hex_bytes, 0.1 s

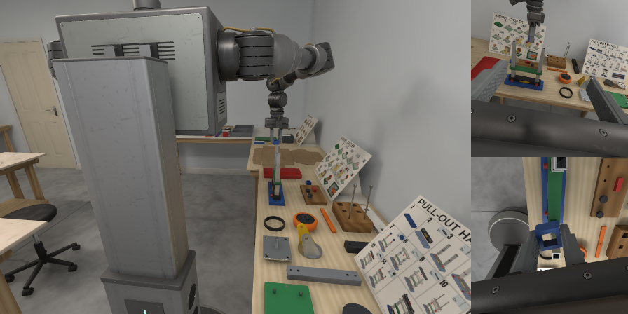R 203 281 1053, 0 100 -1, 99 0 11, 29. L -229 165 1030, 98 15 -13, -13 0 -99, 110. Base. Camera 1353, -1 33 95, 100 2 0

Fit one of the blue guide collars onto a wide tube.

8F585681D7FE8038B4FF1800800800800800800000800800800
